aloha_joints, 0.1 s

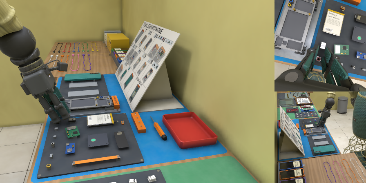R joints 158 5 33 134 -69 -29 94, 555 -25 35, 35 -3 -94, -9 -100 0, 20. Torso joints 420. Camera 603 -649 359, 28 88 -39, 96 -29 2
[2.757, 0.091, 0.578, 2.334, -1.196, -0.501, 1.639, 0.18, 0.420]

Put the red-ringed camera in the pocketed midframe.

[2.758, 0.091, 0.578, 2.335, -1.197, -0.500, 1.639, 0.09, 0.420]
